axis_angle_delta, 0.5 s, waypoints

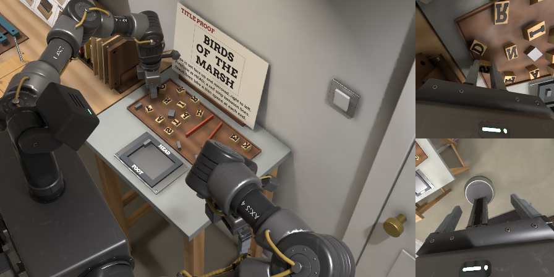R 344 -177 1259, 0 0 -100, 0 -100 0, 110. L 532 558 884, 0 0 -100, -34 -94 0, 25. Camera -18 -676 2347, 33 52 -79, 86 -51 1

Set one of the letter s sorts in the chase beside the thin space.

right position: 0.0 0.0 0.0; rotation: 0.02 -0.02 -1.00 1.0
left position: -2.8 -5.1 3.4; rotation: 0.00 -0.01 -1.00 14.6; gripper: 0.0
